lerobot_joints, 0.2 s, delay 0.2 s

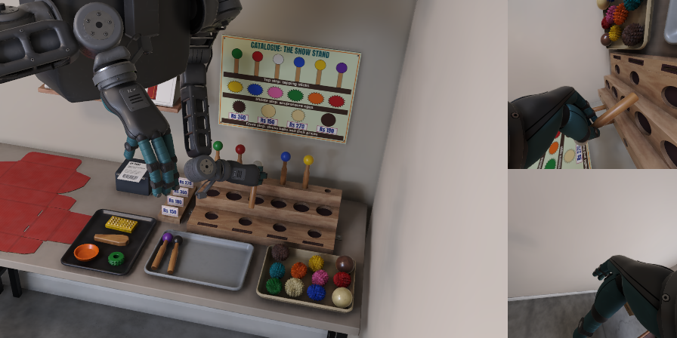R joints 94 68 -76 139 -110 89 -110, 422 -201 667, 0 0 -100, 100 0 0, 96, tips 15 -12 123, 21 106 124, 4 106 125, -13 107 122. L joints -53 21 -18 97 110 87 -111, 13 451 187, -39 81 -43, -89 -45 -5, 8, tips 15 -38 125, 21 -62 127, 4 -60 127, -10 -40 66. Torso joints 659. Base. Camera 1092 -641 1170, -60 60 -53, 68 73 7
{"right_j1.pos": 94.0, "right_j2.pos": 67.6, "right_j3.pos": -75.6, "right_j4.pos": 139.3, "right_j5.pos": -110.2, "right_j6.pos": 88.6, "right_j7.pos": -109.6, "right_grip.pos": 100, "right_thumb_x.pos": 14.9, "right_thumb_y.pos": -12.0, "right_thumb_z.pos": 123.1, "right_index_x.pos": 21.1, "right_index_y.pos": 105.7, "right_index_z.pos": 124.2, "right_middle_x.pos": 3.9, "right_middle_y.pos": 106.3, "right_middle_z.pos": 125.3, "right_ring_x.pos": -12.5, "right_ring_y.pos": 106.7, "right_ring_z.pos": 121.6, "left_j1.pos": -52.9, "left_j2.pos": 21.1, "left_j3.pos": -18.0, "left_j4.pos": 96.7, "left_j5.pos": 110.4, "left_j6.pos": 86.6, "left_j7.pos": -110.6, "left_grip.pos": 9, "left_thumb_x.pos": 14.6, "left_thumb_y.pos": -37.6, "left_thumb_z.pos": 125.0, "left_index_x.pos": 21.5, "left_index_y.pos": -62.0, "left_index_z.pos": 126.9, "left_middle_x.pos": 3.9, "left_middle_y.pos": -60.1, "left_middle_z.pos": 127.3, "left_ring_x.pos": -9.9, "left_ring_y.pos": -40.3, "left_ring_z.pos": 66.1, "t1.pos": 658.8, "forward.pos": 0.0, "left.pos": 0.0, "turn_left.pos": 0.0}

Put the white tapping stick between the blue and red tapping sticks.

{"right_j1.pos": 94.0, "right_j2.pos": 67.6, "right_j3.pos": -75.6, "right_j4.pos": 139.4, "right_j5.pos": -110.2, "right_j6.pos": 88.6, "right_j7.pos": -109.5, "right_grip.pos": 100, "right_thumb_x.pos": 14.9, "right_thumb_y.pos": -12.0, "right_thumb_z.pos": 123.1, "right_index_x.pos": 21.1, "right_index_y.pos": 105.6, "right_index_z.pos": 124.3, "right_middle_x.pos": 3.9, "right_middle_y.pos": 106.3, "right_middle_z.pos": 125.3, "right_ring_x.pos": -12.6, "right_ring_y.pos": 106.7, "right_ring_z.pos": 121.6, "left_j1.pos": -53.3, "left_j2.pos": 22.1, "left_j3.pos": -16.1, "left_j4.pos": 91.2, "left_j5.pos": 106.1, "left_j6.pos": 94.3, "left_j7.pos": -118.7, "left_grip.pos": 0, "left_thumb_x.pos": 14.2, "left_thumb_y.pos": -44.9, "left_thumb_z.pos": 122.9, "left_index_x.pos": 21.3, "left_index_y.pos": -58.3, "left_index_z.pos": 126.1, "left_middle_x.pos": 3.7, "left_middle_y.pos": -56.5, "left_middle_z.pos": 126.1, "left_ring_x.pos": -9.9, "left_ring_y.pos": -40.3, "left_ring_z.pos": 65.7, "t1.pos": 659.4, "forward.pos": -0.2, "left.pos": -0.1, "turn_left.pos": 0.0}
